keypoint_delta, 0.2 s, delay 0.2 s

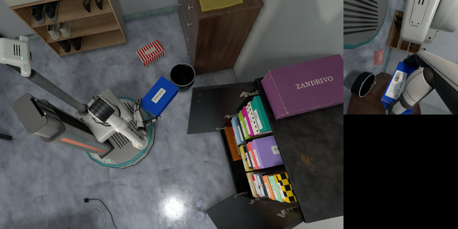R -228 1437 464, 57 43 70, -77 1 63, 136, tips 23 -16 174, 31 154 173, 7 153 175, -17 159 166, -39 149 145. Base. Camera 1987, -5 96 29, 100 5 0

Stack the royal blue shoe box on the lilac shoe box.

R500500499496499504503499498t492525502i499468507m501488501r501490504l501500500 B424440378
